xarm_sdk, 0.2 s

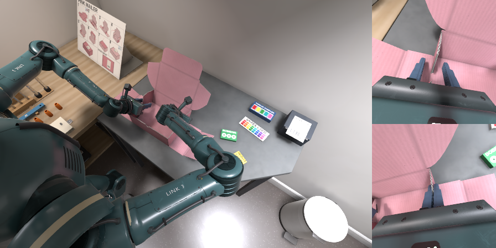R 530 -104 887, 55 1 -83, 1 -100 0, 2. L 497 126 859, 75 1 -66, 2 -100 1, 44. Base. Camera 176 -366 1594, 40 30 -87, 59 -81 0
right.set_servo_cartesian([529.7, -103.9, 886.6, 179.8, -33.7, 0.8])
right.set_gripper_position(16)
left.set_servo_cartesian([497.4, 125.9, 859.4, 179.3, -48.8, 1.9])
left.set_gripper_position(336)
base.move(0.0, 0.0, 0.0)

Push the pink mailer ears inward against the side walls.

right.set_servo_cartesian([525.9, -103.7, 880.1, 179.7, -37.8, 1.4])
right.set_gripper_position(0)
left.set_servo_cartesian([497.1, 127.3, 847.4, 180.0, -50.4, 1.7])
base.move(-0.1, 0.0, 0.0)
